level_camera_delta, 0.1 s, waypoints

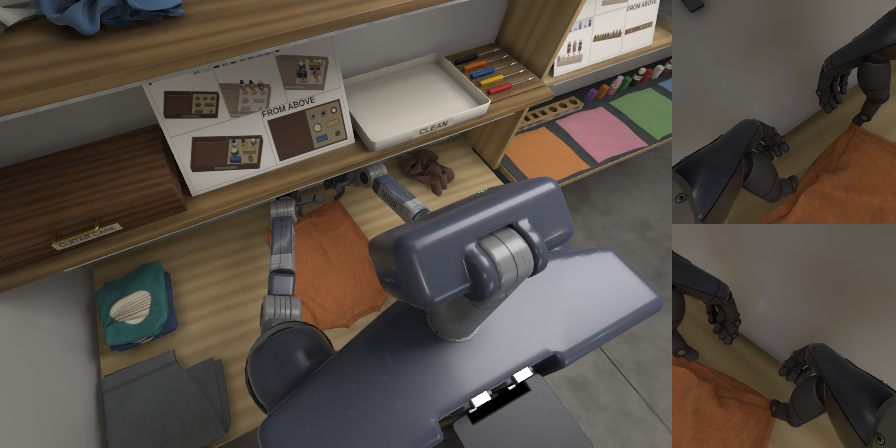R -27 1007 800, -25 97 -1, -56 -14 81, 37, tips 15 21 124, 21 72 125, 4 73 125, -12 73 122, -28 74 109. L -140 1007 732, 16 97 18, 25 14 -96, 37, tips 15 -21 124, 21 -72 125, 4 -73 125, -12 -73 121, -27 -75 109. Base. Camera 1063, -1 84 55, 100 1 0

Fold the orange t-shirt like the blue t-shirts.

R507495471501491498501t499499501m500500500r500500500l500500500 L488497492500508502501t500500500i500500500m500500500r500500500l500501500 B499499500
